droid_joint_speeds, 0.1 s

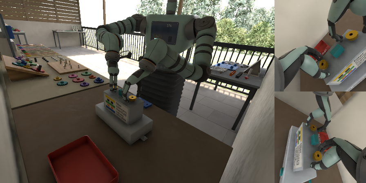R joints 75 29 -69 79 74 -63 48, 570 22 939, 0 0 -100, 79 62 0, 46, tips 13 10 104, 20 69 105, 6 68 106. L joints 45 21 -19 89 53 -99 51, 591 140 939, 0 0 -100, -98 20 0, 46, tips 12 -10 104, 20 -68 105, 5 -68 105. Torso joints 284. Base. Camera 953 401 1185, -75 -50 -44, -58 81 7

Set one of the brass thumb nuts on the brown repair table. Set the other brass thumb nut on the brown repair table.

[0.00, -0.01, 0.00, -0.01, -0.01, 0.01, 0.00, 0.45, -0.004, 0.021, 0.000, 0.000, -0.014, 0.000, 0.000, -0.020, -0.005, -0.01, 0.00, -0.01, 0.01, -0.01, 0.00, 0.01, 0.46, 0.001, -0.016, -0.001, 0.001, 0.020, 0.000, 0.000, 0.015, 0.000, 0.000, 0.000, 0.000, 0.00]
